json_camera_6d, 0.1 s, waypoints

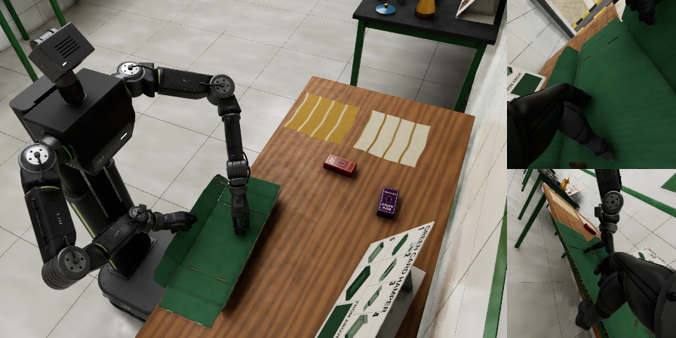R -236 205 1477, 36 53 76, 88 -47 -9, 34, tips 13 7 92, 13 72 94, 6 36 62, -8 34 56, -18 33 51. L -56 190 1516, 7 66 75, -2 -75 66, 81, tips 12 11 103, 18 -89 104, 3 -90 105, -11 -90 102, -24 -88 86. Base. Camera 2075, -7 -66 -75
{"right": {"position": [-0.236, 0.205, 1.477], "rotation": [-0.314, -0.701, 0.641, 0.877, -0.472, -0.086], "gripper": 0.034, "thumb": [0.013, 0.007, 0.092], "index": [0.013, 0.072, 0.094], "middle": [0.006, 0.036, 0.062], "ring": [-0.008, 0.034, 0.056], "little": [-0.018, 0.033, 0.051]}, "left": {"position": [-0.056, 0.190, 1.516], "rotation": [-0.997, 0.061, 0.040, -0.019, -0.750, 0.661], "gripper": 0.081, "thumb": [0.012, 0.011, 0.103], "index": [0.018, -0.089, 0.104], "middle": [0.003, -0.090, 0.105], "ring": [-0.011, -0.090, 0.102], "little": [-0.024, -0.088, 0.086]}, "base": [0.000, 0.000, 0.000]}

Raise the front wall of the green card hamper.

{"right": {"position": [-0.222, 0.201, 1.466], "rotation": [-0.307, -0.704, 0.640, 0.879, -0.467, -0.092], "gripper": 0.034, "thumb": [0.014, 0.007, 0.092], "index": [0.013, 0.071, 0.094], "middle": [0.006, 0.036, 0.062], "ring": [-0.008, 0.034, 0.055], "little": [-0.018, 0.033, 0.050]}, "left": {"position": [-0.056, 0.191, 1.523], "rotation": [-0.998, 0.059, 0.034, -0.023, -0.767, 0.642], "gripper": 0.073, "thumb": [0.012, 0.011, 0.103], "index": [0.018, -0.089, 0.104], "middle": [0.003, -0.077, 0.107], "ring": [-0.011, -0.090, 0.102], "little": [-0.024, -0.088, 0.086]}, "base": [0.000, 0.000, 0.000]}
